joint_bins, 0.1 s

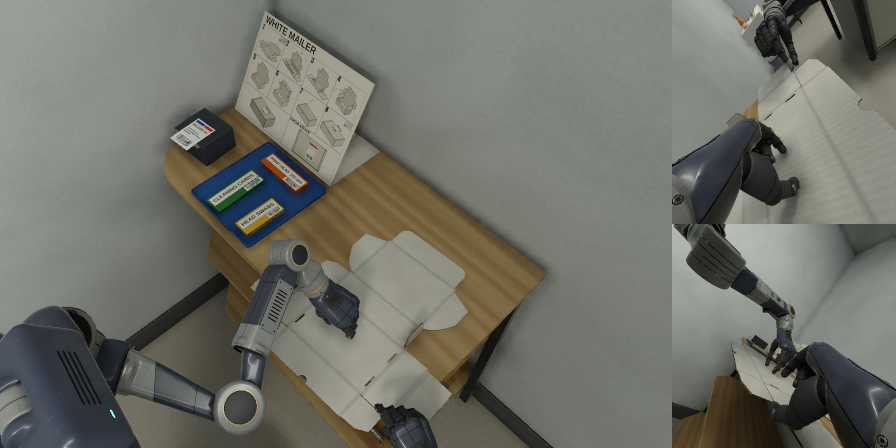R joints 53 29 -31 80 105 -99 -75, 453 -195 882, 18 75 -64, 15 62 77, 25, tips 15 19 124, 15 74 125, 6 44 74, -10 40 66, -22 39 59. L joints -50 73 75 82 -32 -103 -101, 531 18 867, 14 3 -99, -17 98 1, 24, tips 15 -20 124, 15 -74 125, 6 -44 74, -10 -40 67, -21 -39 60. Torso joints 478. Base. Camera 138 -393 2019, 41 43 -80, 73 -68 0

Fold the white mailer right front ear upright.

128 128 128 128 128 128 127 66 128 128 128 128 128 128 128 128 128 128 128 128 128 128 128 128 128 128 128 128 128 128 90 128 128 128 128 128 128 128 128 128 128 128 128 128 128 128 128 128 128 128
